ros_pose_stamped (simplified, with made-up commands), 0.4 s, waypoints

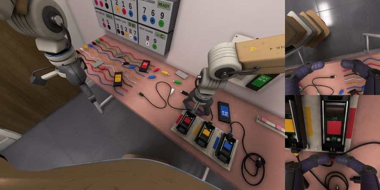R 385 -193 31, 5 -11 -99, 50 86 -7, 9, tips 0 -13 131, 0 12 131. L 289 233 206, 0 0 -100, 64 77 0, 32, tips 0 25 130, 0 -24 131. Base. Head 9 54. Camera 89 12 525, 58 9 -81, 16 -99 0
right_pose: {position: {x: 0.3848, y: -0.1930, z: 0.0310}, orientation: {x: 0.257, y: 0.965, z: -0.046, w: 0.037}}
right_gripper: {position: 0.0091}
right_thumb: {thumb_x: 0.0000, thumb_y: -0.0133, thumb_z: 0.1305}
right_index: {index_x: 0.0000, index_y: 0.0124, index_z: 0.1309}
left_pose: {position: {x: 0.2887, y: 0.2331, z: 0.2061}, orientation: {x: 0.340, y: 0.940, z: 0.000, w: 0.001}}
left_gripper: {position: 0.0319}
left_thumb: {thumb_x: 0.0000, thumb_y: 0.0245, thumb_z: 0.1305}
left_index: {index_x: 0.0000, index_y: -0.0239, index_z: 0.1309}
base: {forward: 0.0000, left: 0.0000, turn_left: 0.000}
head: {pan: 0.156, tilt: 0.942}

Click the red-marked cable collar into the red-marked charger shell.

right_pose: {position: {x: 0.3842, y: -0.1928, z: 0.0272}, orientation: {x: 0.257, y: 0.964, z: -0.045, w: 0.044}}
right_gripper: {position: 0.0000}
right_thumb: {thumb_x: 0.0000, thumb_y: 0.0026, thumb_z: 0.1192}
right_index: {index_x: 0.0000, index_y: -0.0105, index_z: 0.1146}
left_pose: {position: {x: 0.2887, y: 0.2332, z: 0.2061}, orientation: {x: 0.340, y: 0.940, z: 0.000, w: 0.001}}
left_gripper: {position: 0.0316}
left_thumb: {thumb_x: 0.0000, thumb_y: 0.0251, thumb_z: 0.1302}
left_index: {index_x: 0.0000, index_y: -0.0244, index_z: 0.1307}
base: {forward: -0.0001, left: -0.0001, turn_left: 0.000}
